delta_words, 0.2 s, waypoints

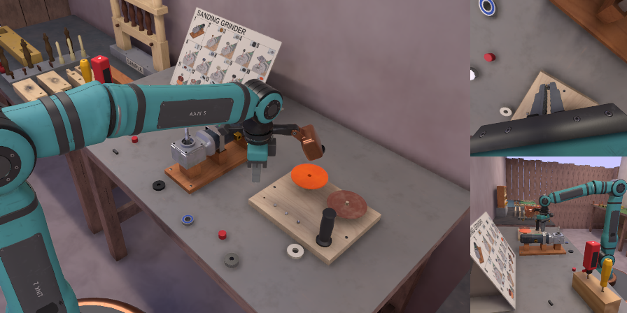R 58 721 814, 0 100 0, 5 0 100, 8. Base. Camera 810, 0 63 78, 100 0 0

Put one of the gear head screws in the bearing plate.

R left 45 up 52 away 20 tipaway 0 close 8 B500500500
